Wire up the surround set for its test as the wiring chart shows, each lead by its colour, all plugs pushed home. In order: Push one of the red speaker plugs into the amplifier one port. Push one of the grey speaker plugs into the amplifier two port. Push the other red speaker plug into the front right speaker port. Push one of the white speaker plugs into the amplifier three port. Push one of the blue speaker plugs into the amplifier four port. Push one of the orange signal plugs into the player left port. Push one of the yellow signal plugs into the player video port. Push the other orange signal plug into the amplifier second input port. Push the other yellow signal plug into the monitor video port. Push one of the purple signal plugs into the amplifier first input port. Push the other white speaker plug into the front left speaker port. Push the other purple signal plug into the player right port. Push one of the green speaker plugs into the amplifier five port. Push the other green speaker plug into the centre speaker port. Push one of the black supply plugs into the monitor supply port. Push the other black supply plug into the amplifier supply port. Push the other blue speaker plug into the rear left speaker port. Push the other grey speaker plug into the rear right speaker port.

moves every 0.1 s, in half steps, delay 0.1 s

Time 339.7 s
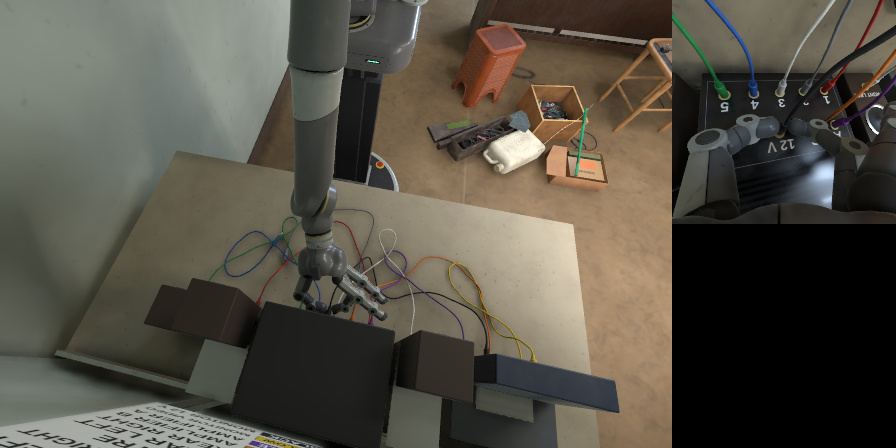C564 R497688280511570430598480495008t500483658i530625657m500514661r470625657e498550369

Rt500503497i500497502m500492495r500498501
Rt500507495i500494505m500485491r500495504
Rt500511492i500493506m500479486r500492506
Rt500513493i500492506r500492506
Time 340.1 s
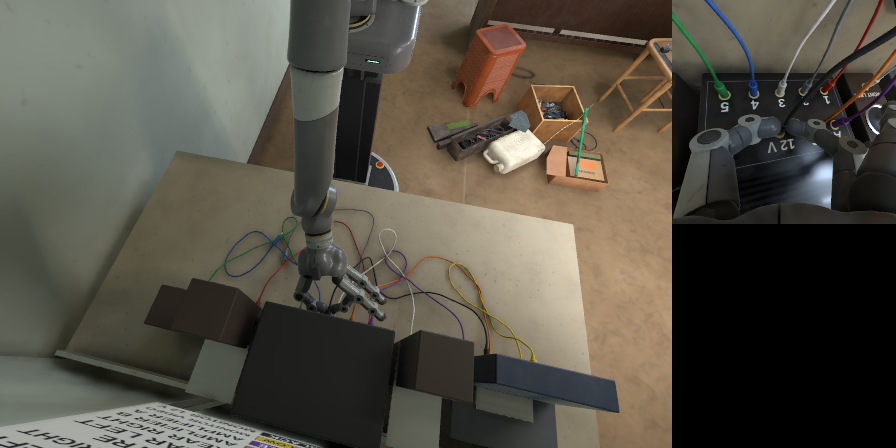C564 R497688280511570430598480495005t500484658i530622659m500512660r470622659e498550369

Rt500512494i500492506m500483490r500492506
Rt500508496i500492506m500488494r500492505
Rt500507496i500492505m500490495r500492505
Ri500492505r500492505
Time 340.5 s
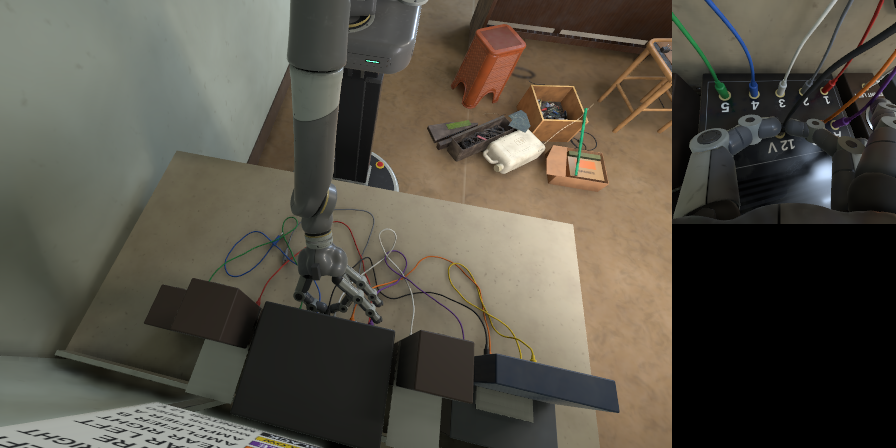C564 R497689280511570430598480495004t500484658i530613666m500511659r470613666e498550369

Ri500492505r500492505
Ri500492505r500492505
Ri500492505r500492504
Ri500492504r500492504
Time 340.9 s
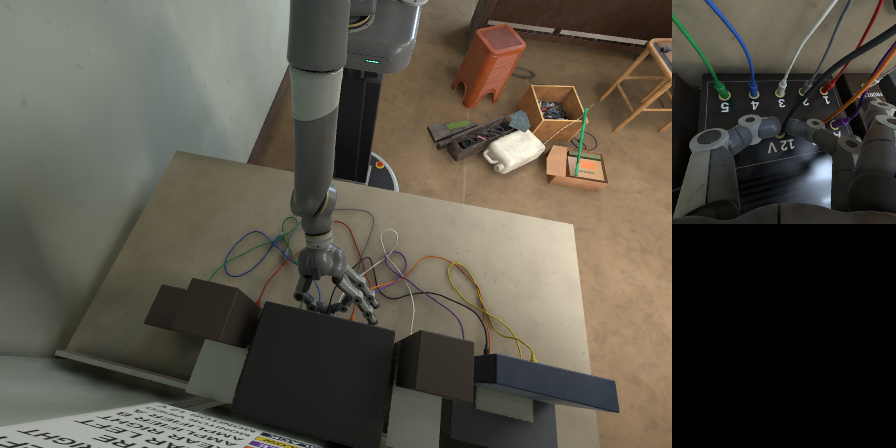C564 R497689280511570430598480495004t500484658i530605671m500511660r470603672e498550369

Ri500492504r500493503
hold
R500498498t500508495i500495503m500487493r500498501
R501498494t500510495m500485492
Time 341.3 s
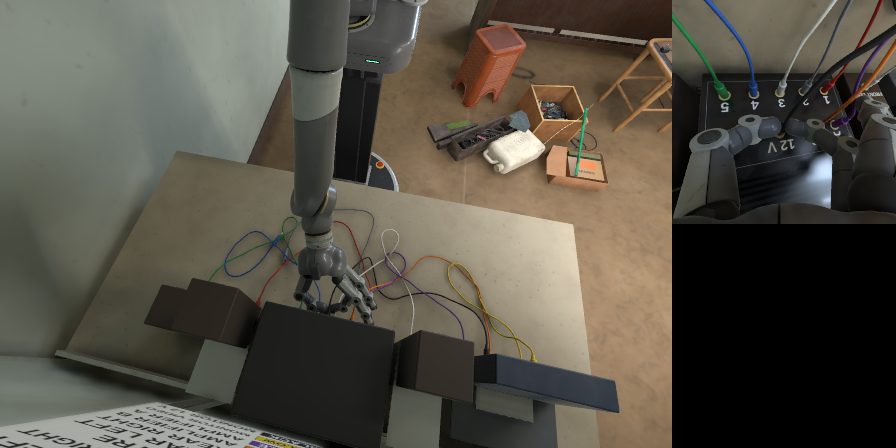C564 R497688280511570430598480495004t500484658i530599674m500511660r470595676e498550369

R500498490t500511493m500483490
R497498485t500512493i500497501m500481489
R496496481t500514492m500479487
R497496479498500500500t500514491m500478486
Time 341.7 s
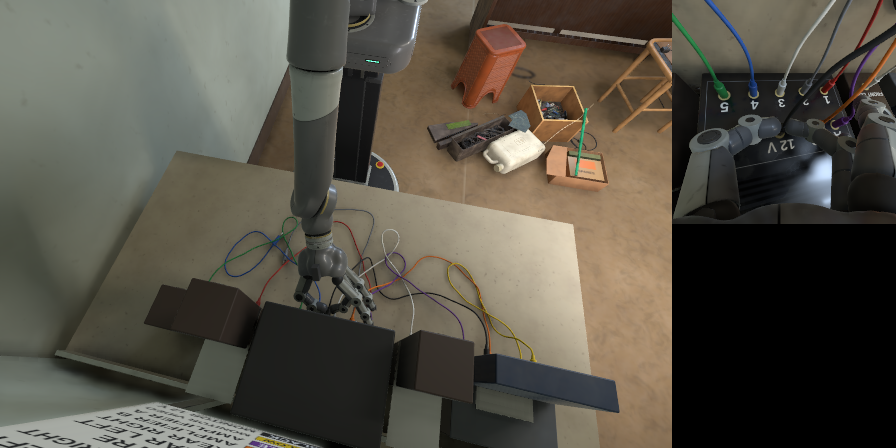C564 R497689280511571430598480495004t500484658i530597675m500511659r470595676e498550369

R495494476i500497501
R496494474m500478487
hold
R498494481
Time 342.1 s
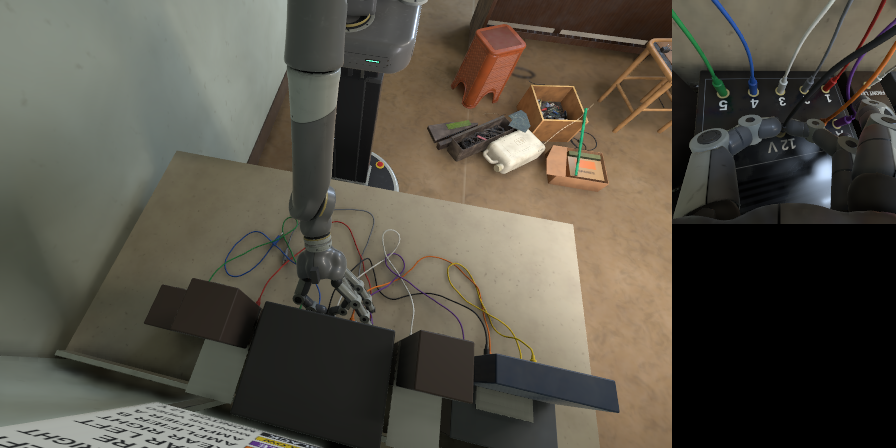C564 R497689279512571430598480496004t500484658i530597675m500511659r470595676e497551369

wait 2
R498496483t500513492i500501500m500480488r500502499
R497496485t500507496i500511494m500489494r500513494
R496498489t500499499i500520488m500501499r500522487
R497498493500500500500t500496500i500521487m500506501r500522486
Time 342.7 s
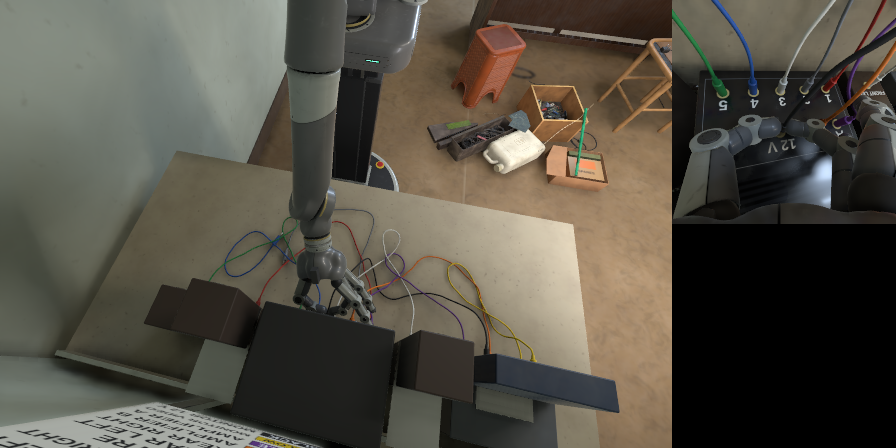C564 R497688279512571430598480496004t500484658i530599674m500511659r470598675e497551369

R498498500i500517488m500506501r500516489
R499498504t500496501i500511491m500506502r500511491
R502492511r500506495
R505482515t500499500m500501500
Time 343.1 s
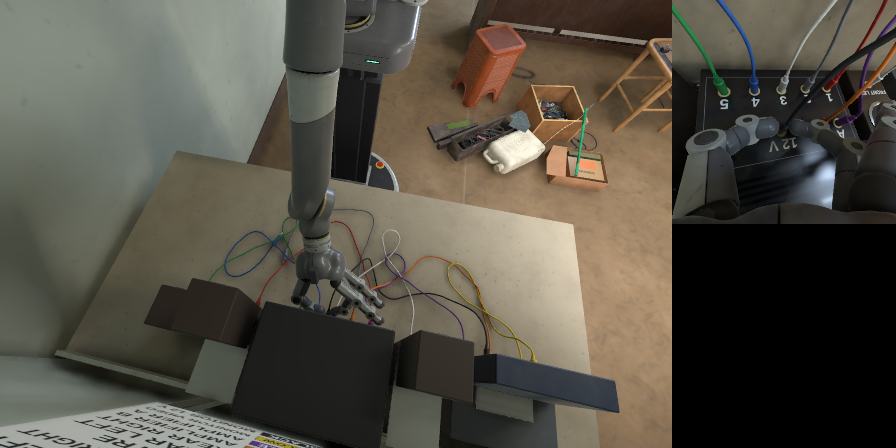C564 R496688279512571430598480496013t500481658i530621660m500517660r470622659e496550369

R506472526m500499500
R507466539r500505496
R504466554501500502500
R497470563501500504500r500503497
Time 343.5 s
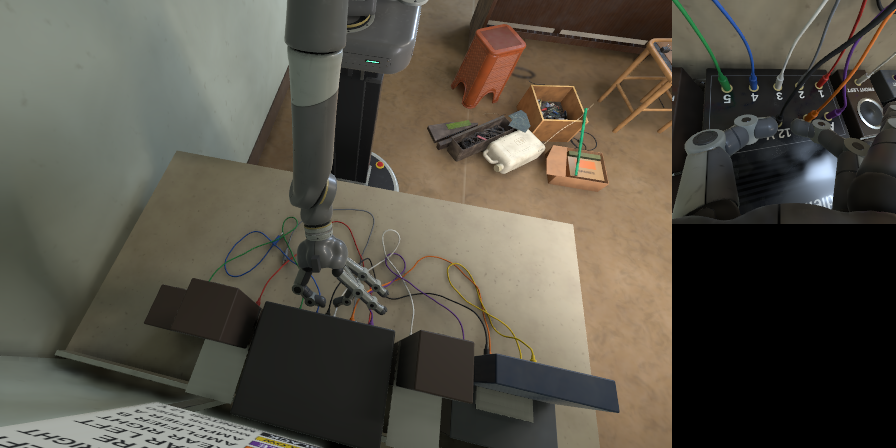C564 R497684283512571430598480496015t500480657i530625657m500518660r470621660e498544373

R482476566500500510500
R467484562501500515500
R458490554501500515500
R461494542501500513500
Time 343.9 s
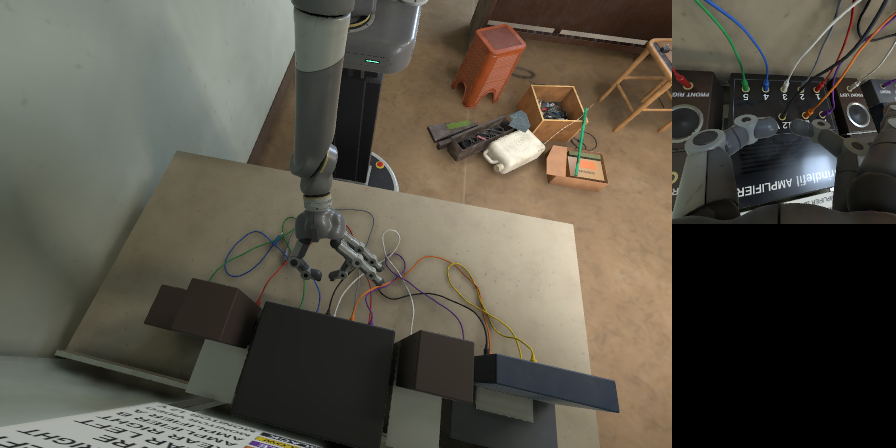C564 R494677299507571430599487496015t500480657i530625657m500518660r470625657e502535379

R471498526502500511500
R485500513
R495500505
hold
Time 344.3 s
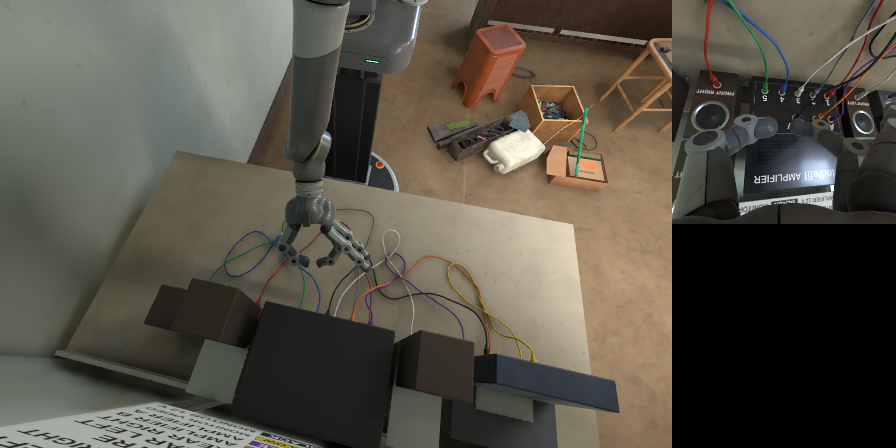C564 R487676305502572431600494496014t500480657i530625657m500518660r470625657e503533380

hold
hold
R493504503504502501500t500496500m500504500
R480510508508502502500
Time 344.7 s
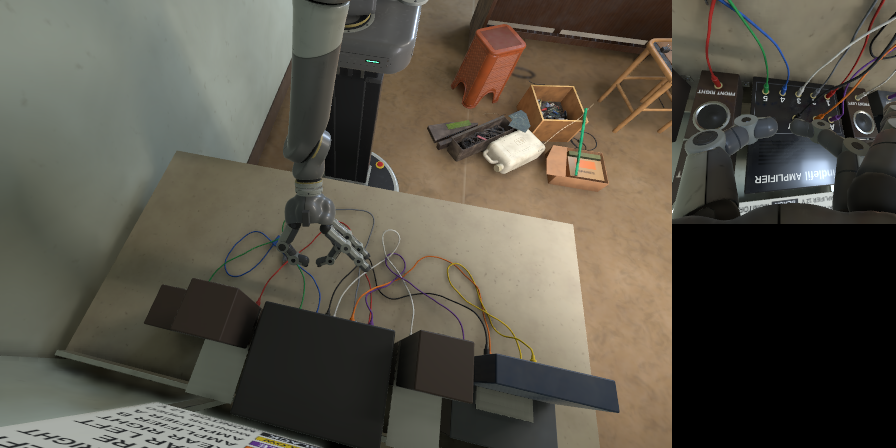C564 R487676305501572431600494496015t500480657i530625657m500518660r470625657e503533380

R459522517518504500500
R439534523529506499500
R437536522531506499500
R441532523529506499500
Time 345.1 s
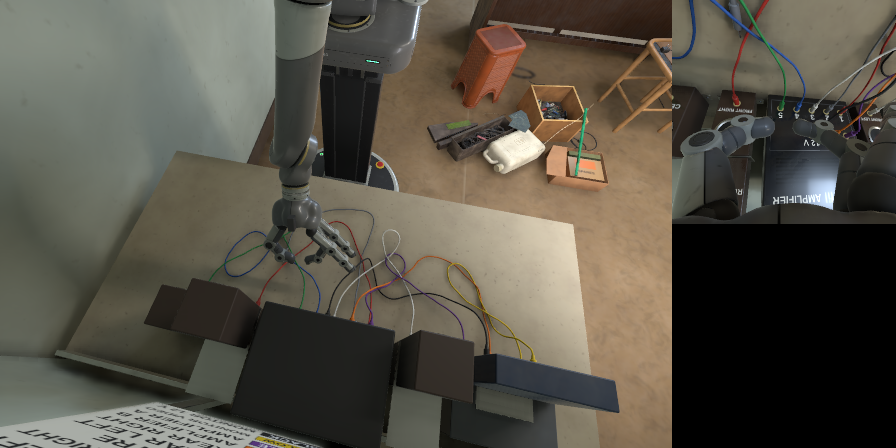C564 R477682309499582443600495491022t500476658i530625657m500521660r470625657e497533380

R445530522529506499500
R446528520527506498500
R451526517523506497500
R456522512519504498500
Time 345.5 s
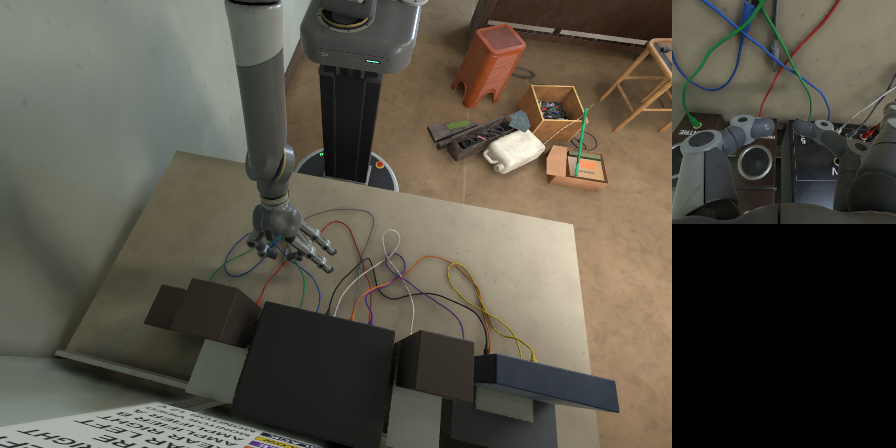C564 R465689315497592462599497486022t500476658i530625657m500521660r470625657e478536383

R462520514519504498500e407536527
R464522514519504496500e425538521
R457526517521504497500e439542514
R448530521526506496500e442552509
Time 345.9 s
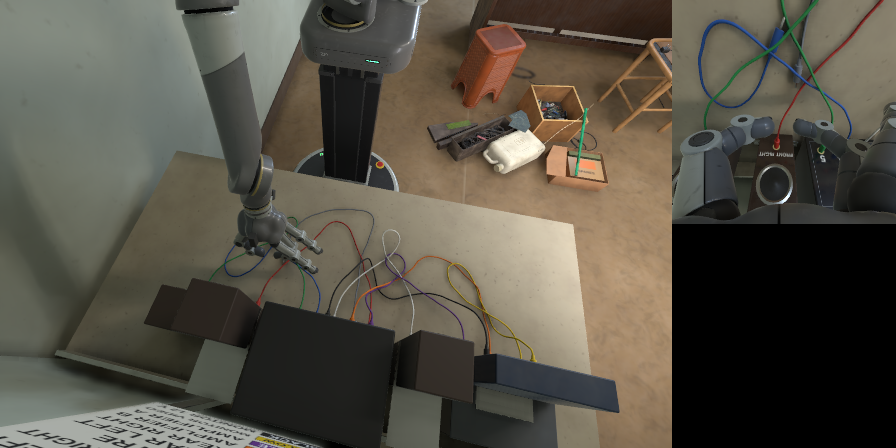C564 R456694318498597476598498483022t500476658i530625657m500521660r470625657e458544389

R448530519526506496500
R466520513517504496500
R484510506
R495502503502502500500
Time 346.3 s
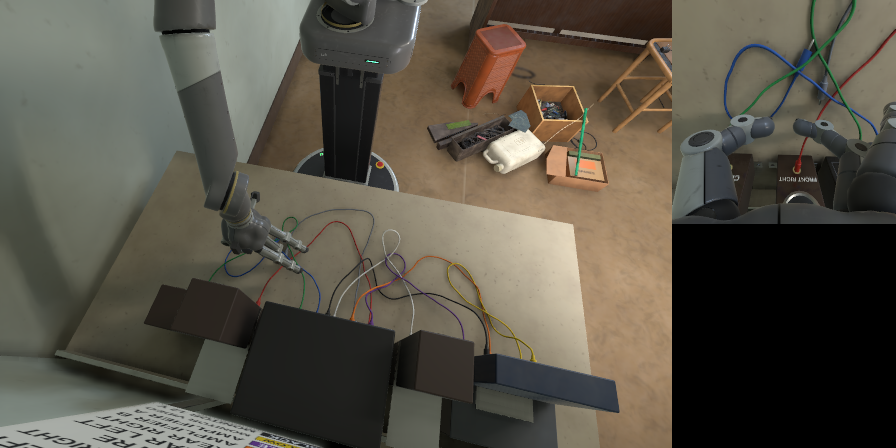C564 R447700322500600491598498479022t500476658i530625657m500521660r470625657e448553390

R500500502
hold
hold
R499510498
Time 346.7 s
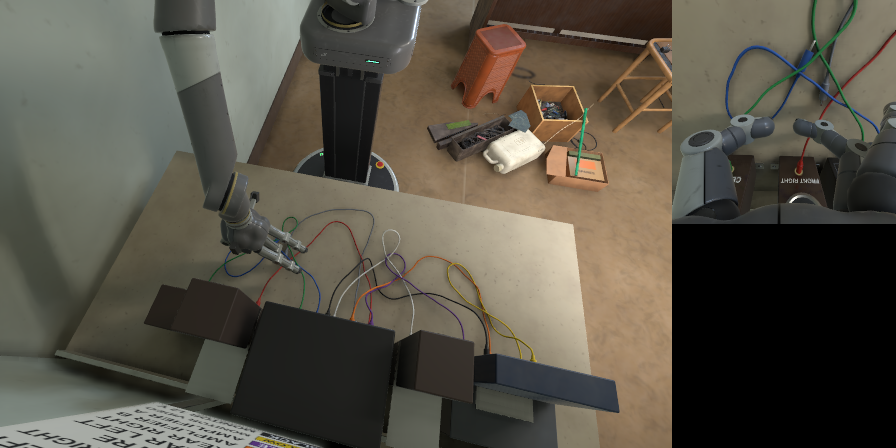C564 R447700322500600491598498478022t500476658i530625657m500521660r470625657e448554390

R497522495
R496542493
R492554492
R495550495
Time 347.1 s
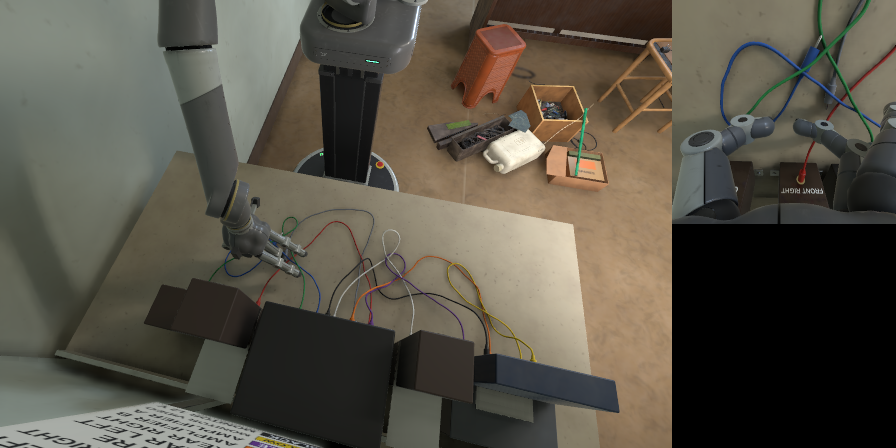C564 R446707321500600491598498479022t500476658i530625657m500521660r470625657e448558388

R497538497
R500524500
R500514500
R500506500
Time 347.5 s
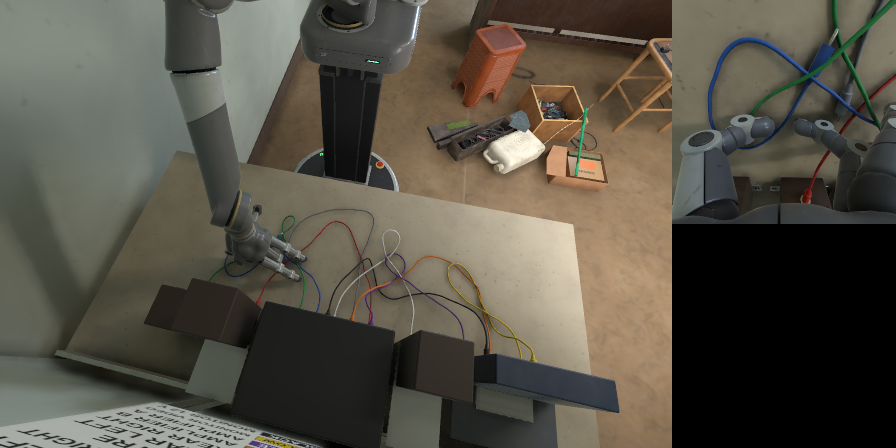C564 R445714320500600491598498479022t500476658i530625657m500521660r470625657e447566385

hold
hold
Rt500506500m500496500
R500502500m500495500
Rt500506500m500495500
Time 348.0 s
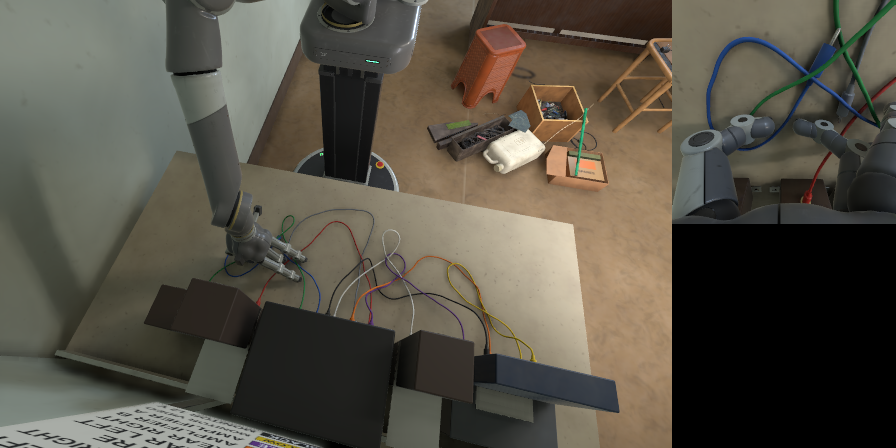C564 R445715320500600491598498479021t500477658i530625657m500521660r470625657e447566385

Rt500504500m500495500
Rm500495500
Rt500503500m500495500
Rt500503500m500495500
